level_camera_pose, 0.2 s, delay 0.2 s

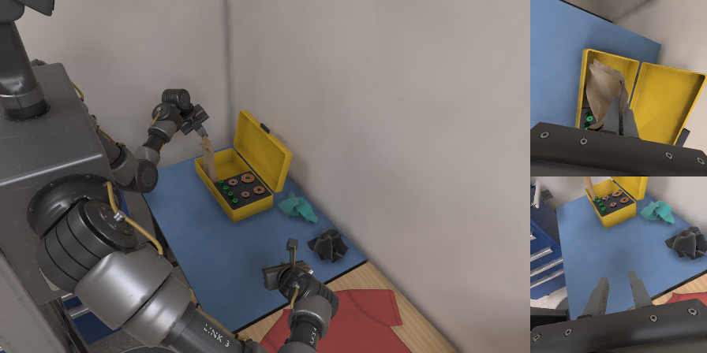R 56 885 652, -21 64 74, 96 0 28, 33. L -210 844 1228, 35 89 29, 77 -45 45, 2. Base. Camera 1072, 2 65 76, 100 -3 0
R514721413479564574596500528033 L447711557535589529577455545002 B500500500

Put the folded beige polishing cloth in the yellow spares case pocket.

L453720560534590527578457545005
